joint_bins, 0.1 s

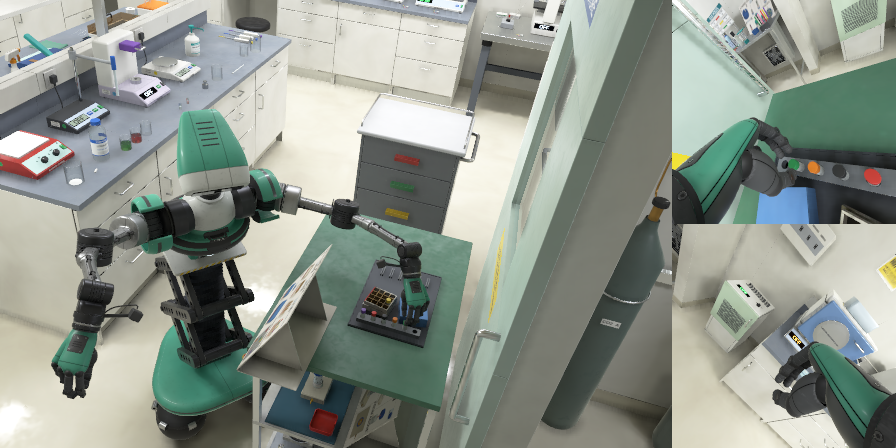R joints 136 46 -113 42 77 -73 31, 664 -553 282, 4 -14 -99, 77 -63 12, 10, tips 15 33 124, 21 57 126, 4 59 126, -10 43 56, -22 41 51. L joints 93 51 -64 54 85 -66 -17, 693 413 76, -1 -1 -100, -96 28 0, 23, tips 15 -28 124, 24 -66 126, 7 -66 125, -10 -40 66, -21 -39 60. Torso joints 177. Base. Camera 1619 -602 1386, -65 48 -58, 54 84 9

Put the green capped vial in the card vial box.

128 128 128 128 128 128 128 25 128 128 128 128 128 128 128 128 128 128 128 128 128 128 128 126 128 128 129 128 130 125 61 128 128 128 128 128 128 128 128 128 128 128 128 128 128 128 128 128 128 128
